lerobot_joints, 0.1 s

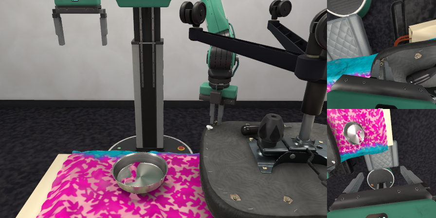R joints 75 29 -76 88 77 -96 56, 645 -133 347, 0 0 -100, 0 -100 0, 110. L joints 25 15 -19 76 21 -96 -9, 620 269 85, 0 1 -100, 39 92 1, 11. Torso joints 804. Camera 1384 100 465, -91 -1 -41, -1 100 0
{"right_j1.pos": 75.2, "right_j2.pos": 29.1, "right_j3.pos": -76.4, "right_j4.pos": 87.5, "right_j5.pos": 76.6, "right_j6.pos": -95.5, "right_j7.pos": 56.2, "right_grip.pos": 100, "left_j1.pos": 25.5, "left_j2.pos": 15.2, "left_j3.pos": -18.6, "left_j4.pos": 76.3, "left_j5.pos": 20.8, "left_j6.pos": -96.2, "left_j7.pos": -9.4, "left_grip.pos": 10, "t1.pos": 804.2}

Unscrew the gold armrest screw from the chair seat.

{"right_j1.pos": 75.2, "right_j2.pos": 29.2, "right_j3.pos": -76.4, "right_j4.pos": 87.7, "right_j5.pos": 76.6, "right_j6.pos": -95.5, "right_j7.pos": 56.2, "right_grip.pos": 100, "left_j1.pos": 24.2, "left_j2.pos": 10.9, "left_j3.pos": -12.4, "left_j4.pos": 76.6, "left_j5.pos": 14.6, "left_j6.pos": -98.2, "left_j7.pos": 12.6, "left_grip.pos": 7, "t1.pos": 804.3}
